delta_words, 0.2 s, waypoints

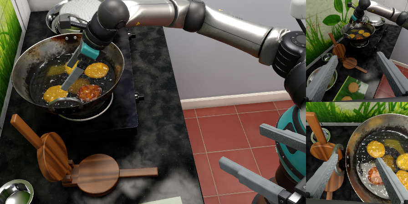R -226 588 620, -60 80 -1, -1 1 100, 77. L 139 395 260, -59 39 71, 77 -1 64, 80. Camera 915, 0 75 66, 100 0 0

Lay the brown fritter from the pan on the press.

R right 25 down 23 away 44 cw 2 tipright 6 L right 0 tipaway 0
